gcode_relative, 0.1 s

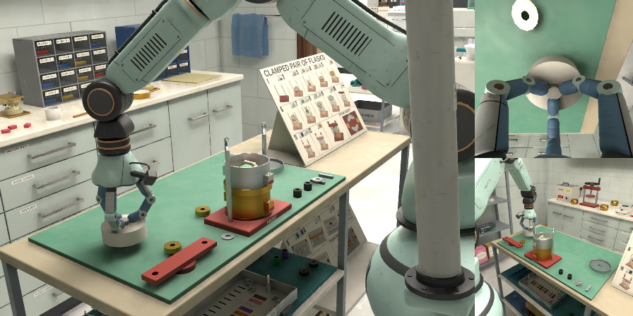R 493 256 61, 0 1 -100, 49 87 1, 17, tips 0 -17 131, 15 8 132, -14 7 132. Base. Camera -246 839 499, 58 -75 -32, -80 -60 -4

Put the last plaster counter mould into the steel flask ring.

G91 G1 X-6.9 Y-14.1 Z18.4 A0.0 B0.0 C0.0 S2.1
